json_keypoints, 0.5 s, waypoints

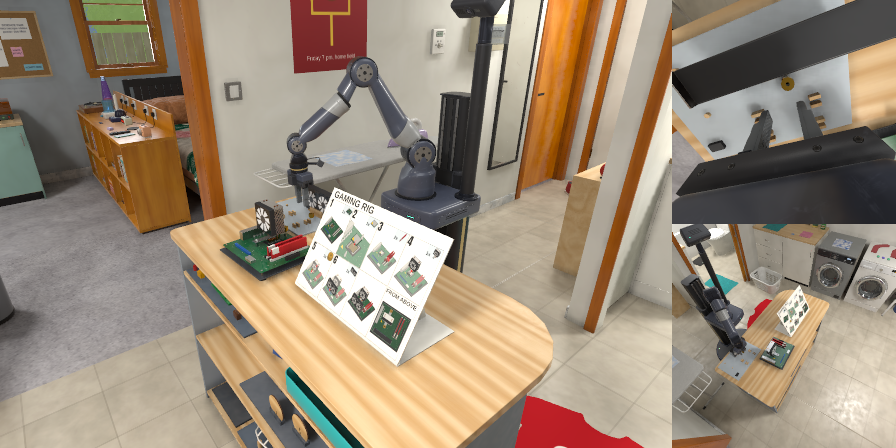R 454 -214 78, -4 3 -100, 2 100 3, 38. Base. Camera 1255 1066 666, -55 -73 -42, -80 61 -2
{"arm": {"points": [458.7, -217.3, 197.7, 453.5, -242.6, 76.9, 454.7, -184.7, 78.7]}, "base": [0.0, 0.0, 0.000]}

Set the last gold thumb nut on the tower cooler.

{"arm": {"points": [436.3, -199.2, 159.3, 432.8, -227.7, 39.3, 430.0, -169.9, 39.6]}, "base": [0.0, 0.1, 0.000]}
